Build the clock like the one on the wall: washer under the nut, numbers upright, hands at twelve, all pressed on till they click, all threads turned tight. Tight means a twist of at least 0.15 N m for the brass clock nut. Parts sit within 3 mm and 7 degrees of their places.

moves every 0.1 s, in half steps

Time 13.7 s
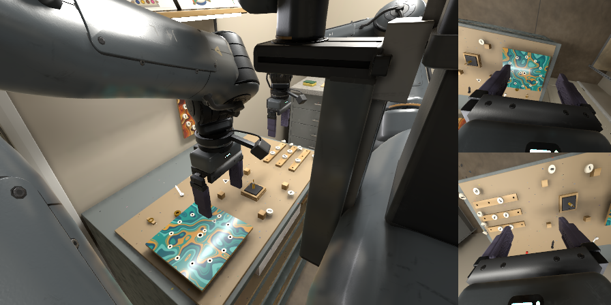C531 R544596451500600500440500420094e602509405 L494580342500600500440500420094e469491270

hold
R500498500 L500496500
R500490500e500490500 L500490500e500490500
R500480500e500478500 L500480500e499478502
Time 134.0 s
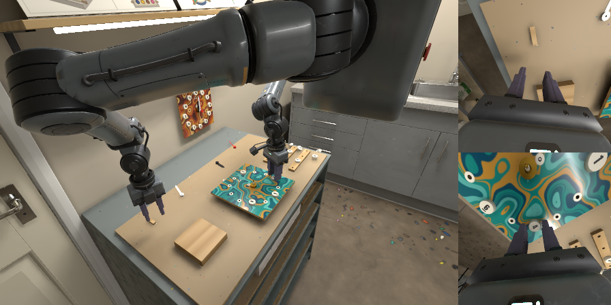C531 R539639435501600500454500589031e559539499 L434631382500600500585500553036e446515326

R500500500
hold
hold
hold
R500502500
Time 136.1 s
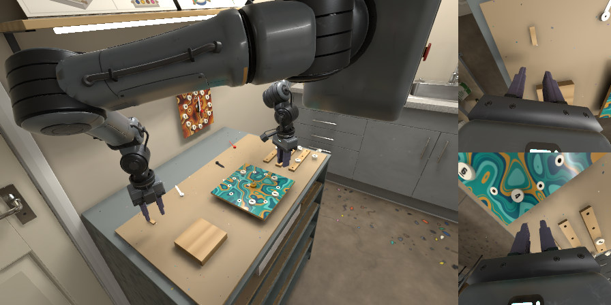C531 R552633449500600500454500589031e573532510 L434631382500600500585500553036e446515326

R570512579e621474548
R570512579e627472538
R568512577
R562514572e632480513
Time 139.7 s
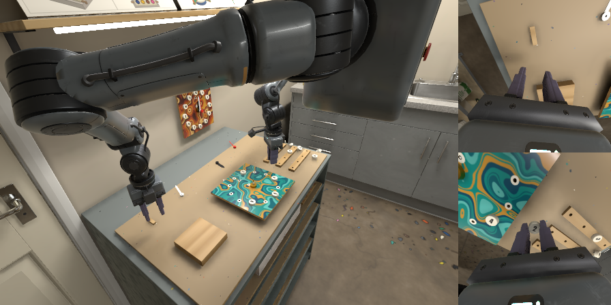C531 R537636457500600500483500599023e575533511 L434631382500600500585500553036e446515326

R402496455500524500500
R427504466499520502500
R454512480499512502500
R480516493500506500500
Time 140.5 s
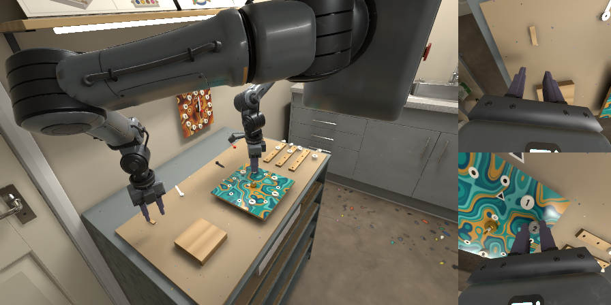C531 R520638449500600499498501600023e561538502 L434631382500600500585500553036e446515326

hold
R502504501
R500506503502502501500
R502508501502510501500
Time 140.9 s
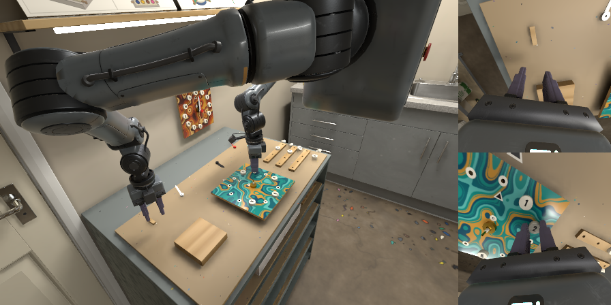C531 R520639449500600500500500600023e561538502 L434631382500600500585500553036e446515326

R500510500500518500500
R500512500500520500500
R500512500500520500500
R500506500500514500500
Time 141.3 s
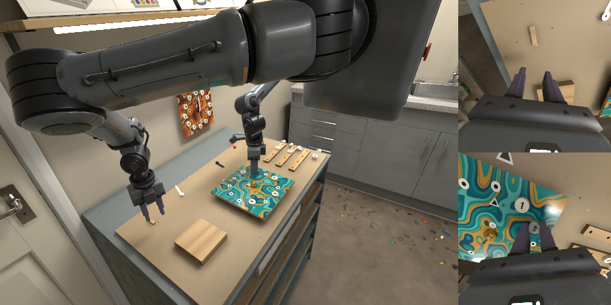C531 R520641449500600500514500599023e562540501 L434631382500600500585500553036e446515326

hold
hold
R500504500500500500510
R500504500500500500508
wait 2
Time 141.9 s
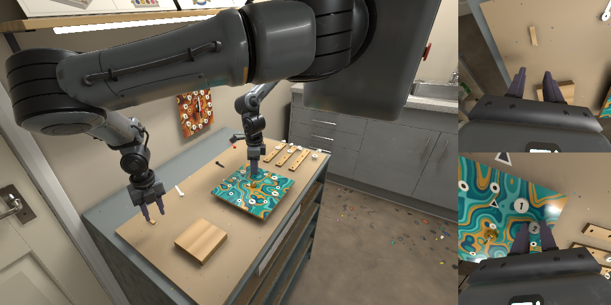C531 R520641449500600500516500599031e563541501 L434631382500600500585500553036e446515326

hold
hold
R500498500
R500488500
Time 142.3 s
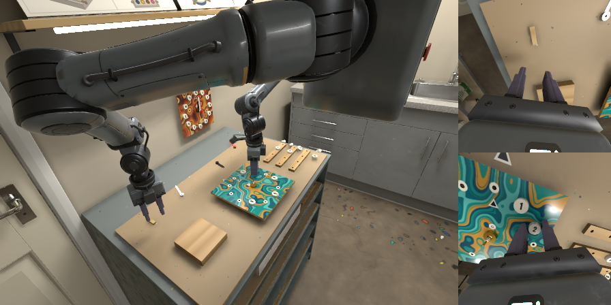C531 R520642449500600500516500599031e563541501 L434631382500600500585500553036e446515326

R499480502
R499486502
hold
hold
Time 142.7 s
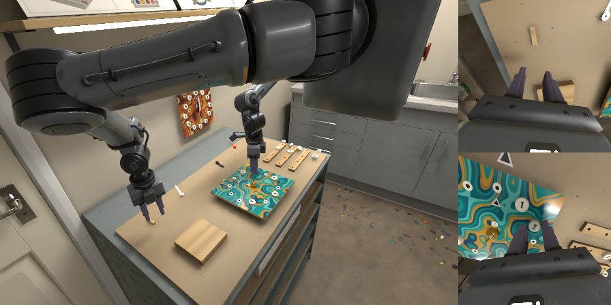C531 R520639450500600500516500599031e563539502 L434631382500600500585500553036e446515326

R500500500500498500481
hold
R500500500500500500500
hold
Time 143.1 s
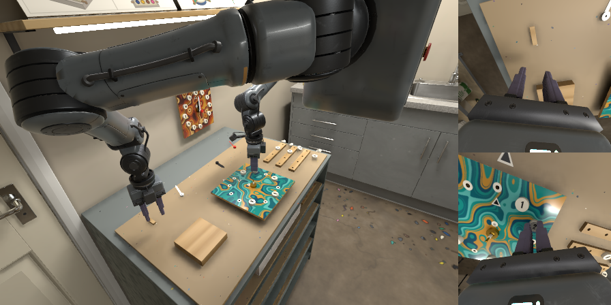C531 R520639450500600500515500599012e563539502 L434631382500600500585500553036e446515326

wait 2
R500502500
R500512500
R501522498
R501524498
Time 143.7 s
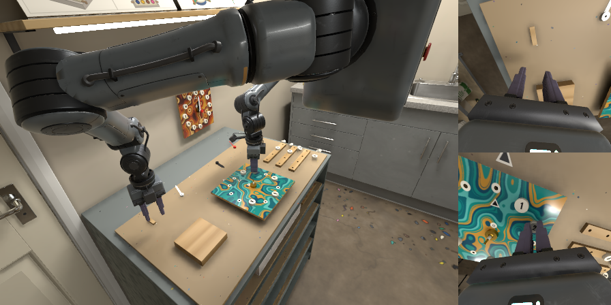C531 R520640450500600500515500599012e563540501 L434631382500600500585500553036e446515326

R501532498
R501534498
hold
hold
hold
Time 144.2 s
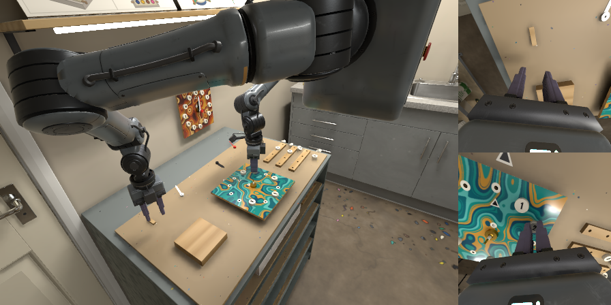C531 R520640450500600500515500599012e562540501 L434631382500600500585500553036e446515326

R501510498
R503486500
R505466504
R508454515502500501524
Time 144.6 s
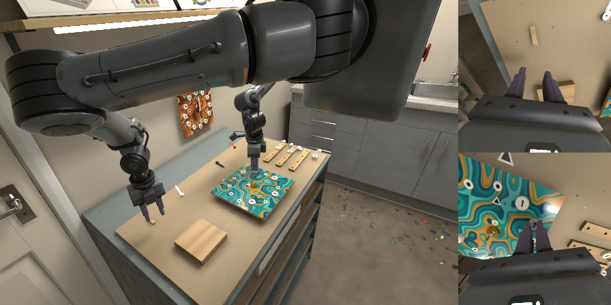C531 R521637450500600500515500599012e563539502 L434631382500600500585500553036e446515325

R525464545
R545482571e564466548
R556496589
R558504590
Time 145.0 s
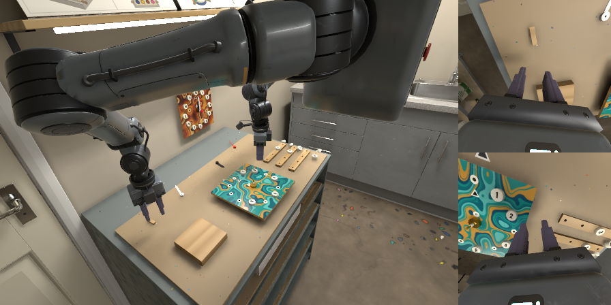C531 R529632464500600501515499599036e575532511 L434631382500600500585500553036e446515326

R560508591
R560510591
R558510593
R560510591
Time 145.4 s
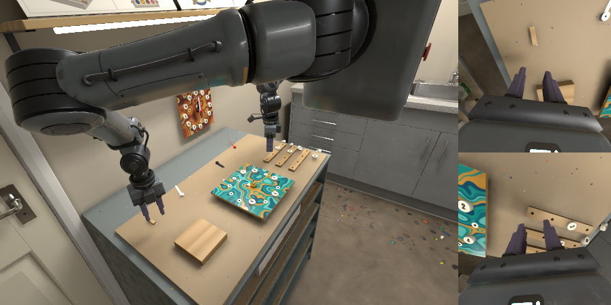C531 R542634484500600500515500599036e596527518 L434631382500600500585500553036e446515326

R558508590
R553508583
R538514560
R525518536e517490501
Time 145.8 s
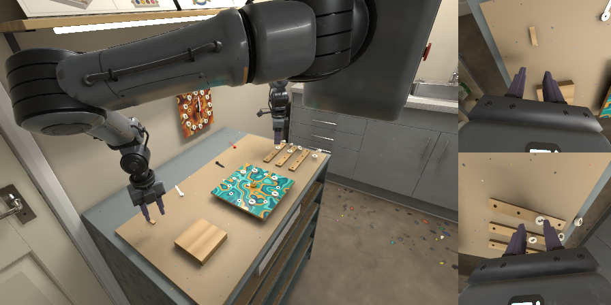C531 R553636501500600500515500599036e611524519 L434631382500600500585500553036e446515326

R510512516e504496501
R502502507500500500500
hold
hold
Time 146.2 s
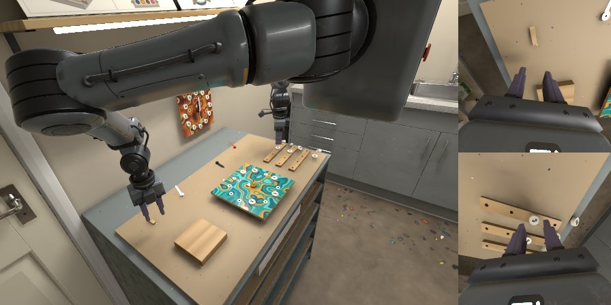C531 R555637503500600500515500599036e612523519 L434631382500600500585500553036e446515325

R498522499
R498542499
R500544497
R500534500
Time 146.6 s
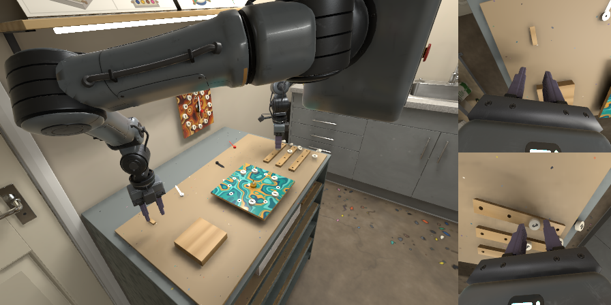C531 R555644503500600500515500599036e609526518 L434631382500600500585500553036e446515326

R500518500
hold
hold
R500500500500500500464
hold
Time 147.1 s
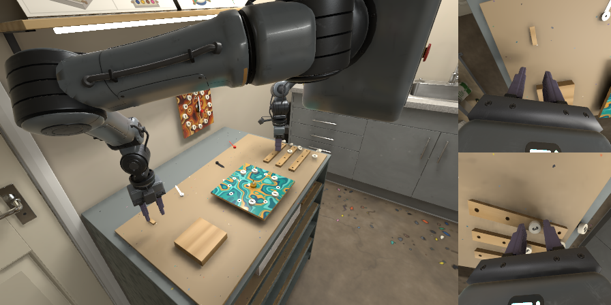C531 R555647503500600500515500599036e609528518 L434631382500600500585500553036e446515326

hold
hold
hold
hold
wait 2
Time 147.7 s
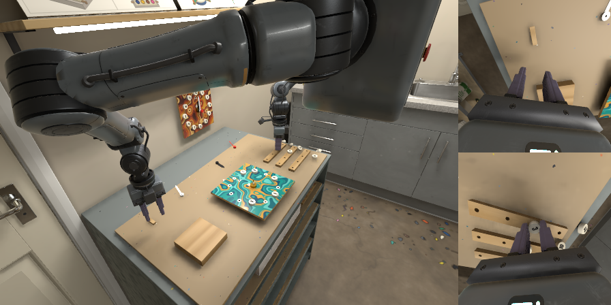C531 R555647503500600500515500599023e609528518 L434631382500600500585500553036e446515326

R500490500
R498476499
R495462491500494500500
R490456474500486500500
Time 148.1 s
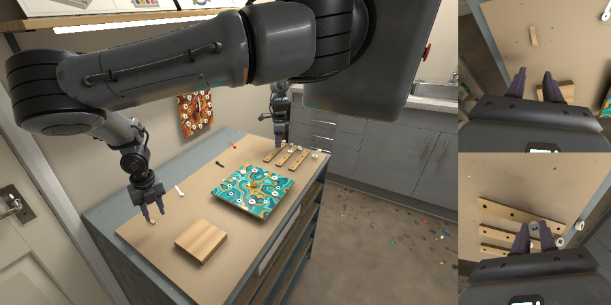C531 R554640501500600500512500599023e610526519 L434631382500600500585500553036e446515326

R476466438500476500500
R461482403498468499500e437512497
R452492385498464499500e413520492
R452494385500464500500e405522486
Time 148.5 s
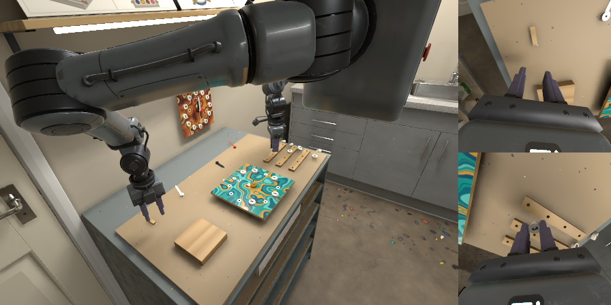C531 R545637480500600500487500599023e599527518 L434631382500600500585500553036e446515326

R455496385500464500500
R455496382500464500500
R454496384500464500500
R456496390500464500500
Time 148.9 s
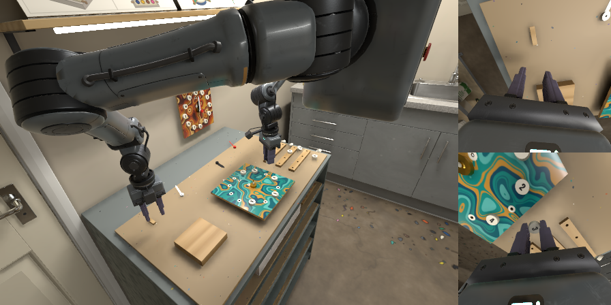C531 R535635455500600500461500592023e576533511 L434631382500600500585500553036e446515326

R468504416498472499500
R479512447500480500500
R491514477500490500500
R496512492
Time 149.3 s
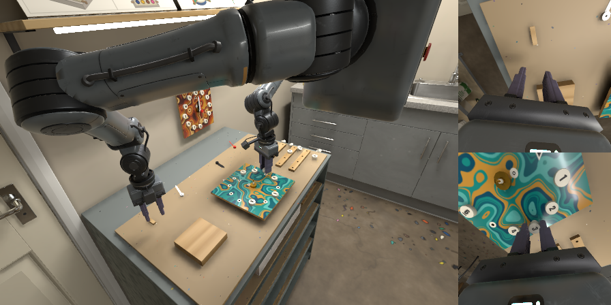C531 R531638445500600500449500586023e564538503 L434631382500600500585500553036e446515326

R500508500
hold
hold
hold
R502502501
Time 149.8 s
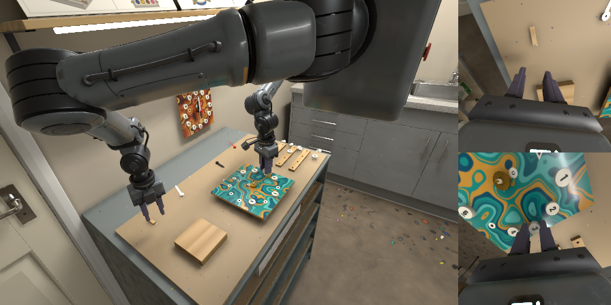C531 R531638445500600500449500586023e564538503 L434631382500600500585500553036e446515326

R502506501500498500500
R502508501500490500500
R500510500499482502500
R500510500500478500500
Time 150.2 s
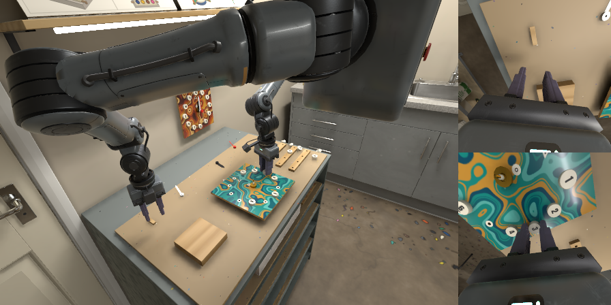C531 R532640445500600500442500581023e564539503 L434631382500600500585500553036e446515326

R500510500500478500500
R500506500500486500500
hold
hold
R500504500500500500510
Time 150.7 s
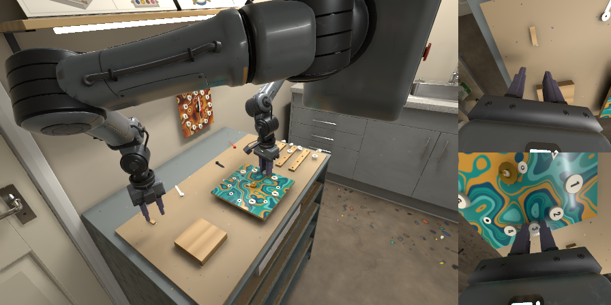C531 R532641445500600500435500576023e564538503 L434631382500600500585500553036e446515326

R500504500500500500508
hold
hold
R500498500
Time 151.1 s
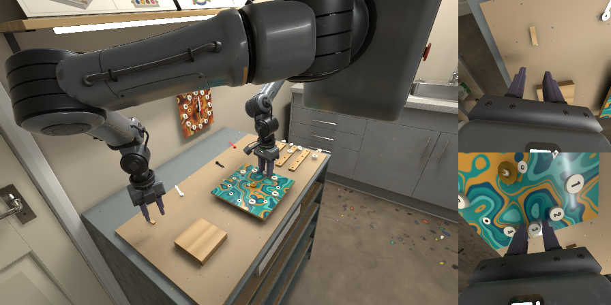C531 R532642445500600500435500576031e564539503 L434631382500600500585500553036e446515326

R500488500
R500480500
R500486500
hold
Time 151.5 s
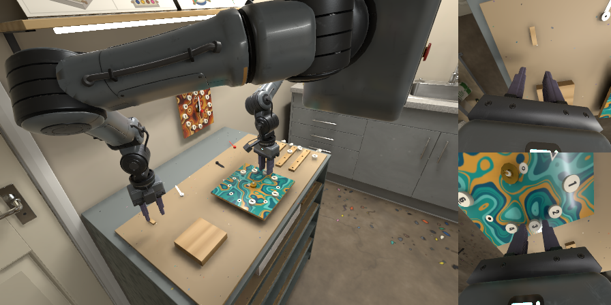C531 R532639445500600500435500576031e564537503 L434631382500600500585500553036e446515326

hold
R500500500500500500481
hold
hold
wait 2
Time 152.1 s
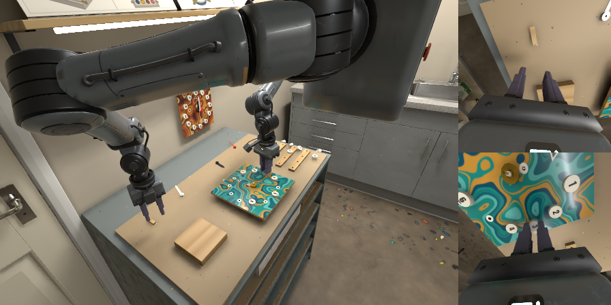C531 R532639445500600500435500576012e564537503 L434631382500600500585500553036e446515326

hold
R500502500
R500512500
R500522500
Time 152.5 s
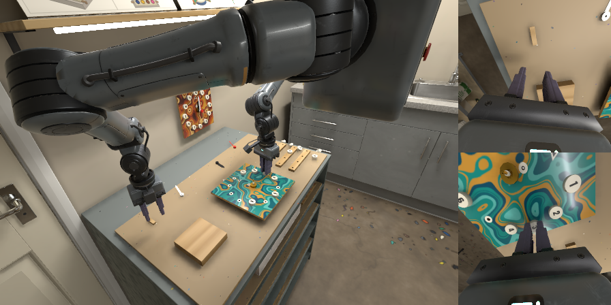C531 R532640445500600500435500576012e564538503 L434631382500600500585500553036e446515326

R500524500
R500532500
R500534500
hold
hold
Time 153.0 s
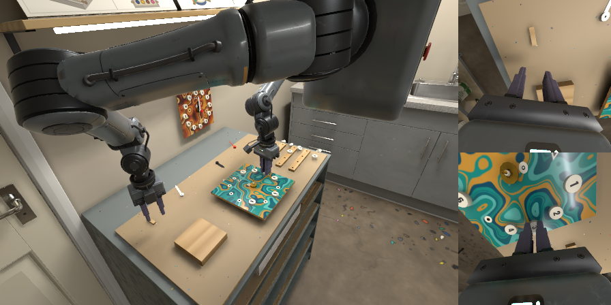C531 R532640445500600500435501576012e564538503 L434631382500600500585500553036e446515326

hold
R500510500
R502486501502502501524
R507462504500506500500e503476513
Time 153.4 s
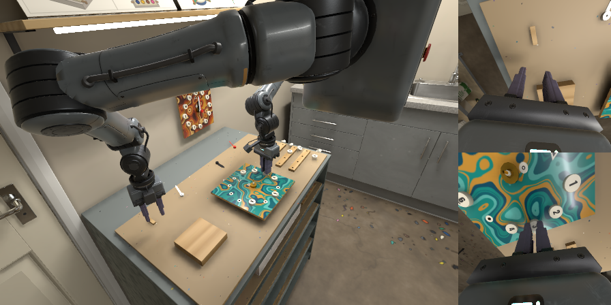C531 R532638445500600500436500577012e564538503 L434631382500600500585500553036e446515326

R518450513500510500500e513468521
R551466532500520500500e550476537
R587488549500528500500e590484549
R602502559500530500500
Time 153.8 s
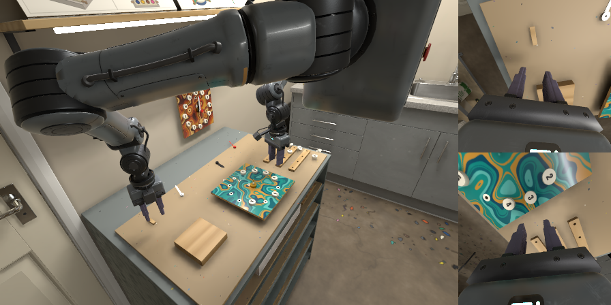C531 R546632453500600500449500586036e574532511 L434631382500600500585500553036e446515325

R604510560500532500500
R604512560500532500500
R606512560500530500500
R605510558500530500500
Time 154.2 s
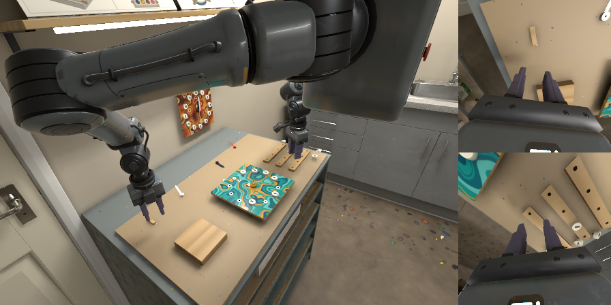C531 R569635466500600500471500596036e605529518 L434631382500600500585500553036e446515326

R604512560500532500500
R602512559500532500500
R598512558500528500500
R574514543500522500500
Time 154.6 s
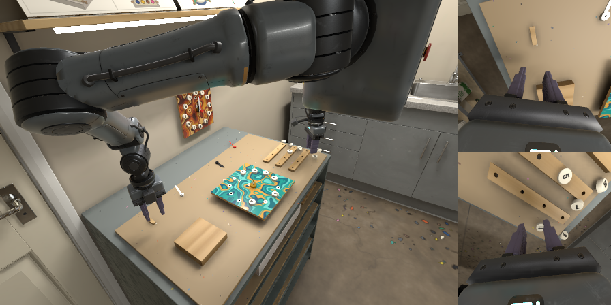C531 R590637479500600500493500600036e636520514 L434631382500600500585500553036e446515326

R545518527500518500500
R518514513
hold
R500500500
hold
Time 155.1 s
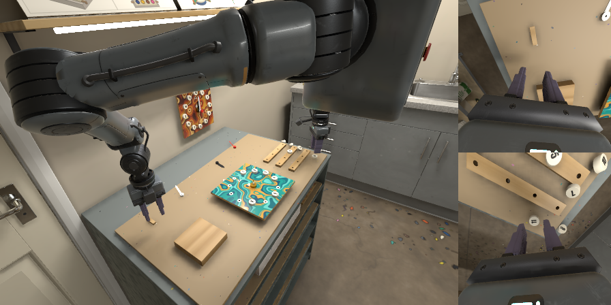C531 R594639481500600500499500600036e642517511 L434631382500600500585500553036e446515326

R500504500
R498520499
R500538497
R501542498
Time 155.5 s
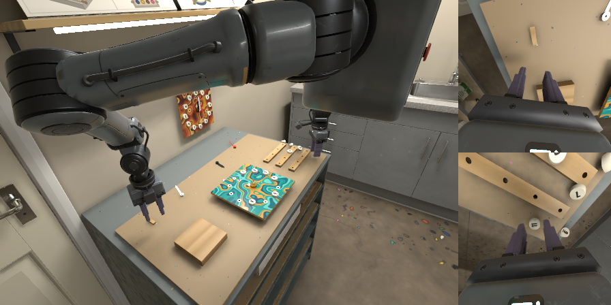C531 R594645481500600500499500600036e639520512 L434631382500600500585500553036e446515326

R500534500
R500518500
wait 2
R500500500500500500464
hold
